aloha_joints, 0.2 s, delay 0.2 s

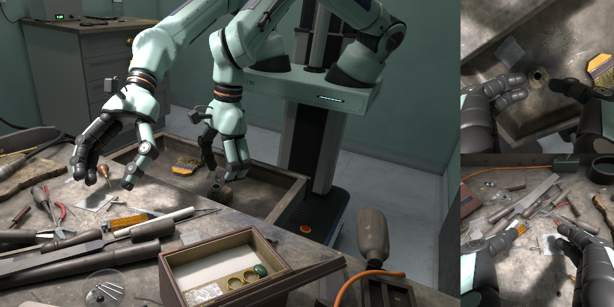R joints -22 79 -44 46 53 27 50, 974 -62 140, 71 20 -68, 14 -98 -14, 73, tips 0 -48 177, 15 47 178, -15 47 178. L joints -32 73 -39 61 5 63 51, 750 37 71, 9 -2 -100, -44 -90 -2, 36, tips 0 31 159, 15 -27 160, -15 -27 160. Torso joints 449. Camera 1310 372 453, -78 -43 -45, -51 86 6
[-0.560, 1.273, -0.686, 1.066, 0.086, 1.101, 0.886, 0.23, 0.000, 0.031, 0.159, 0.015, -0.027, 0.160, -0.015, -0.027, 0.160, -0.388, 1.376, -0.769, 0.805, 0.921, 0.475, 0.878, 0.48, 0.000, -0.048, 0.177, 0.015, 0.047, 0.178, -0.015, 0.047, 0.178, 0.449]

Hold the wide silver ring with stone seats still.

[-0.515, 1.336, -0.688, 0.902, 0.006, 1.293, 0.828, 0.24, 0.000, 0.032, 0.158, 0.015, -0.027, 0.160, -0.015, -0.026, 0.160, -0.388, 1.375, -0.768, 0.806, 0.921, 0.475, 0.877, 0.48, 0.000, -0.048, 0.177, 0.015, 0.047, 0.178, -0.015, 0.047, 0.178, 0.449]
